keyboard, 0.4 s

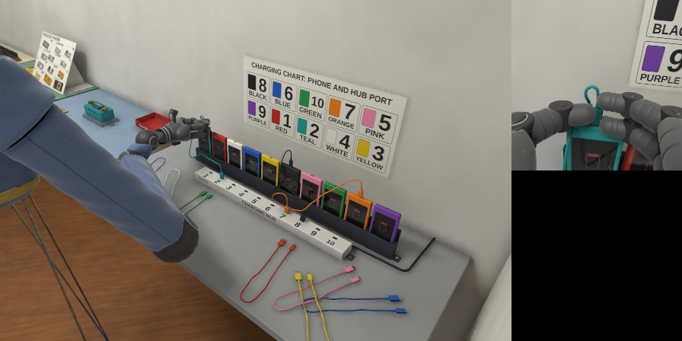R -199 632 1314, 61 12 79, 79 -2 -61, 2, tips 0 -13 158, 15 10 161, -15 14 161. Base. Camera 1661, 0 54 84, 100 -1 0

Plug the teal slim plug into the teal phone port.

> a1 f2 w2 k4 l1 x2
